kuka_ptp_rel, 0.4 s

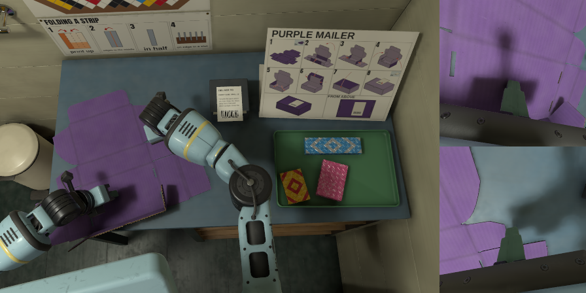R joints 110 22 -92 57 84 -85 34, 648 -210 853, 1 -6 -100, 3 -100 6, 0. L joints 99 26 -86 93 73 -59 70, 544 9 836, 19 -42 -89, 0 -90 43, 0. Torso joints 405. Base. Camera 243 -239 1945, 29 -9 -95, -33 -95 -1

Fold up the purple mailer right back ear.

R: PTP_REL {A1 -2.10, A2 -0.95, A3 -0.02, A4 -2.40, A5 -1.02, A6 1.90, A7 -1.62}
R: GRIP(0.3)
L: PTP_REL {A1 -0.01, A2 -0.04, A3 0.01, A4 -0.13, A5 0.07, A6 0.01, A7 -0.11}
